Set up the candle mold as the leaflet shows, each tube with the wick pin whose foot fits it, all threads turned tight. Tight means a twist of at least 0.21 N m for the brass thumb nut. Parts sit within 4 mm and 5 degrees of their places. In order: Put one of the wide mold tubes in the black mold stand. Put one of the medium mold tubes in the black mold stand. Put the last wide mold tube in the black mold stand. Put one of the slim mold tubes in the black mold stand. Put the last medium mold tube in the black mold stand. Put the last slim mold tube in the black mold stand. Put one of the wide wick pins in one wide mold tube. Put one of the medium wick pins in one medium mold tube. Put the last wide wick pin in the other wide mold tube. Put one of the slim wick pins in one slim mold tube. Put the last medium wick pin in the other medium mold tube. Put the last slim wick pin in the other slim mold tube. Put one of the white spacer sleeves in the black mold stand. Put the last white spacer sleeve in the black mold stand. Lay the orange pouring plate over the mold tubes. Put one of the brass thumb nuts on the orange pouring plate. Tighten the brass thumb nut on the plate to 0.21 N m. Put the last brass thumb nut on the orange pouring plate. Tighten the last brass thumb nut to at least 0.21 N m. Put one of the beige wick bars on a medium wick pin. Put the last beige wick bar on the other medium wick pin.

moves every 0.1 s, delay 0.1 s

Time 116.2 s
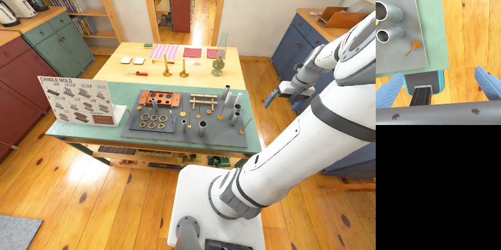C557 R607617350500600500599500485110e557518284 E508557

hold
E506500
E522500
E547500
E575500
E602500
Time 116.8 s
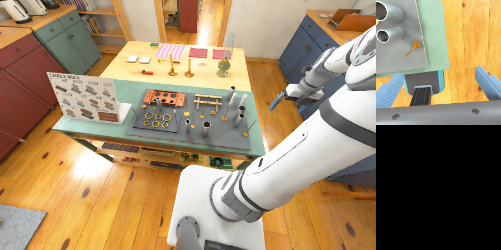C557 R615617342500600500598500478110e561518279 E512557

E627500
E648500
E664501
E675501
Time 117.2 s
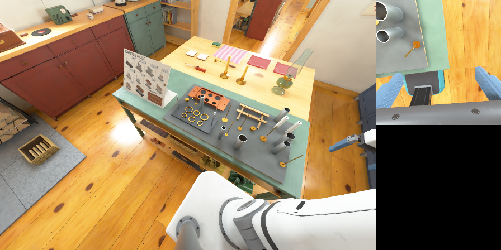C557 R652617277500600500576500435110e574518246 E540557

E679501
E678500
E671500
E658500
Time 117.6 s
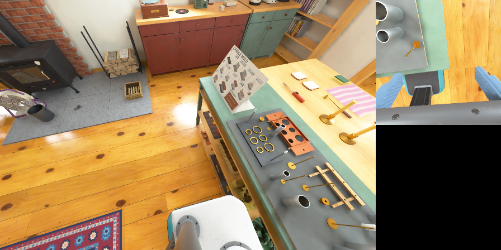C557 R633617150500600500504500400110e559518187 E587557

E640500
E617500
E590500
E560500
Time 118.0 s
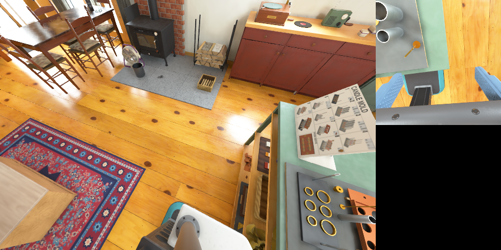C557 R565617090500600500448500415110e523518162 E621557

hold
hold
hold
hold
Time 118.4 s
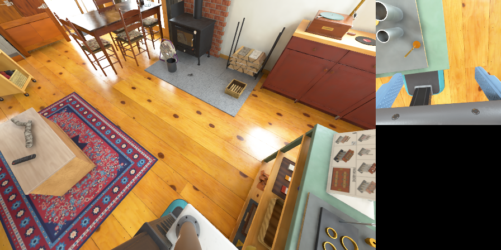C557 R542617082500600500435500424110e511518159 E630557

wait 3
E497500
E483499
E462498
E435496
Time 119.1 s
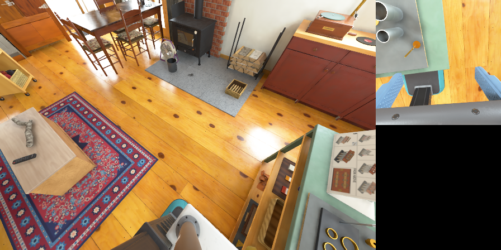C557 R546617083500600500438500422110e513518160 E628557

E409495
E383493
E362492
E343491
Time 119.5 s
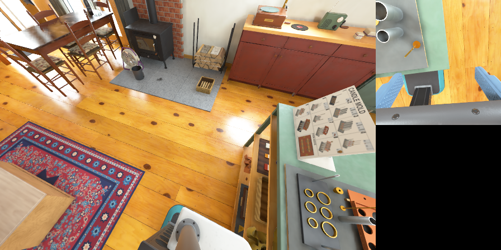C556 R590617104500600500465500406110e536518167 E610556

E329490
E320490
E316489
E317489
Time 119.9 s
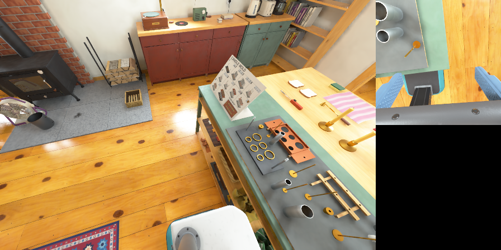C554 R655618206500600500541500409110e572519212 E565553

E323490
E333490
E349491
E368492
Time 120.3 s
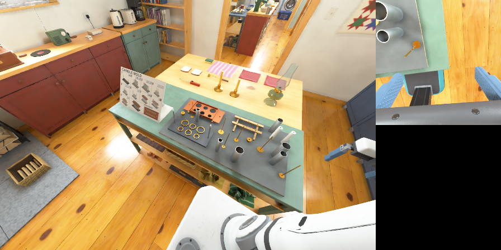C551 R640619306500600500588500453110e570519260 E528551

E392494
E418495
E446497
hold
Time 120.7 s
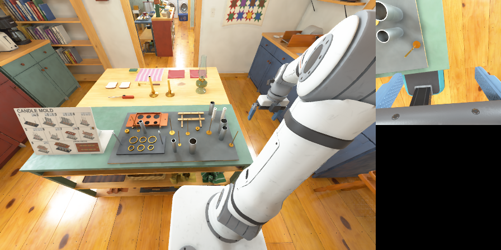C550 R587619365500600500600500501110e548520291 E499549

hold
hold
hold
hold
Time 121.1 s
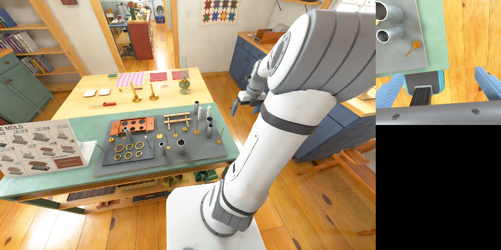C549 R573619373500600500599500511110e542520295 E493549

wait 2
B498500500
B492500500
B483500500
B473500500
B465500500
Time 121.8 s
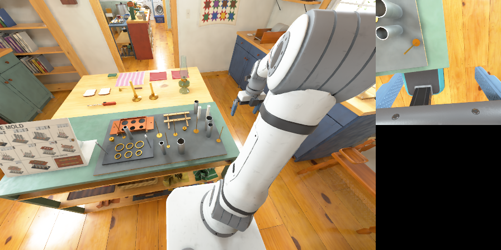C549 R573620373500600500599500511110e542520295 E493549

B458500500
B451500500
B447500500
B445500500
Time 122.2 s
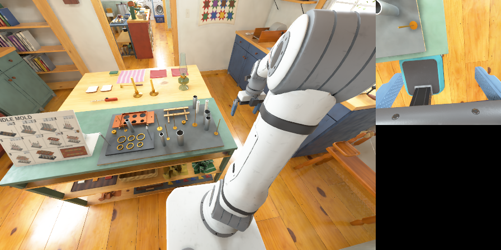C549 R573620373500600500599500511110e543520293 E493549

B444500500
B445500499
B448500499
B452500499
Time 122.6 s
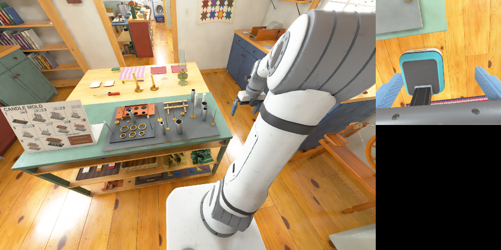C549 R573619373500600500599500511110e542520293 E493549

B458500499
B466500499
B475500499
B485500499
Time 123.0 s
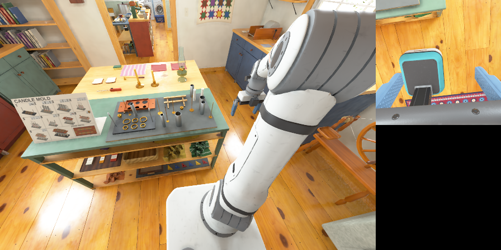C549 R573619373500600500599500511110e542520296 E493549

B494500500
B500500506
B504500515
B507500529
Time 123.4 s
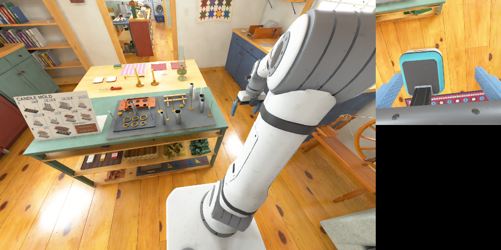C549 R573619373500600500599500511110e542520296 E493549

R499500500 B510501543
B513501556
R499500501 B515501568
R499500501 B517502580
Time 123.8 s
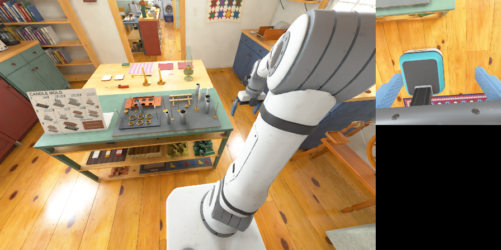C549 R573619373500600500599500511110e541520296 E493549

B519503590
B521504599
B521504604
R501500499 B522507608
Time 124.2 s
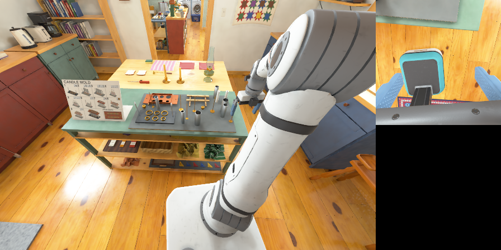C549 R573619373500600500599500511110e543520295 E493549

B523509608
B521507607
B520508607
R502498497 B524515590
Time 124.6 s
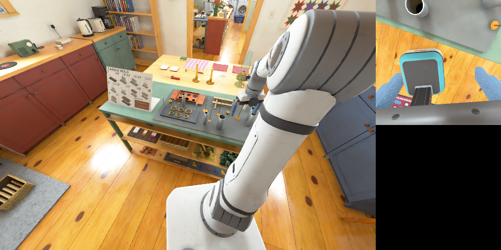C549 R573620373500600499599500511110e543520295 E493549

B523514583
B520511578
R507498495 B522517565
B520518559
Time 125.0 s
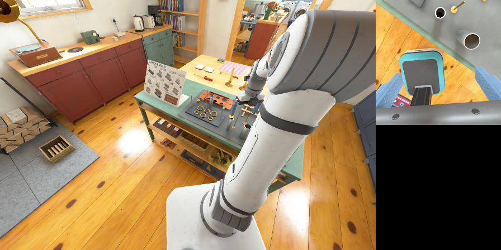C549 R572619373500600500599500511110e540520297 E493549

B516516555
B515518547
R500500500 B513521535
B509520529
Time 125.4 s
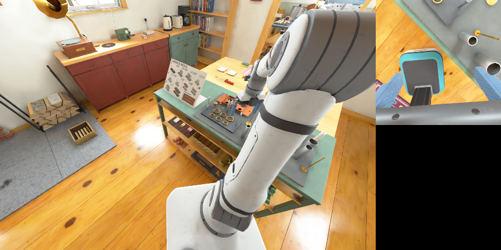C549 R572619373500600500599500511110e541520296 E493549

B505520520
B503522509
B501522502
R501500500 B502522494
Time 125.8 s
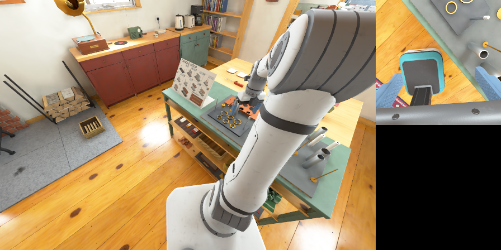C549 R573619373500600500599500511110e542520296 E493549

B504522483
R500500500 B506522468
B509522449
R502500499 B511521429
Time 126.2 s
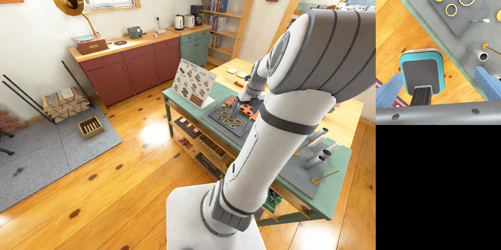C549 R573619373500600500599500511110e542520295 E493549

B513520410
B515519393
R501500499 B518517380
R501500500500501500500 B519516369
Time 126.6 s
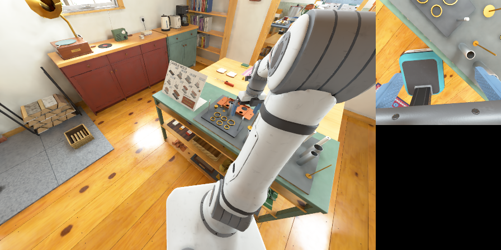C549 R573619373500600500599500511110e543520296 E493549

R501500500 B521514360
R501500500 B522512354
B524509352
B523508349
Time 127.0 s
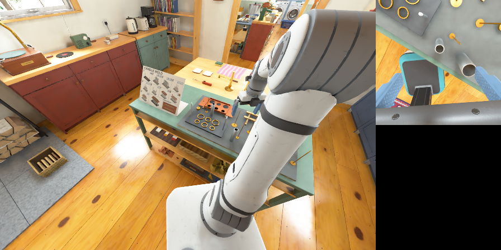C549 R574619373500600500599500511110e543520296 E493549

R500500499 B522508350
B523502359
B524499369
B519503378
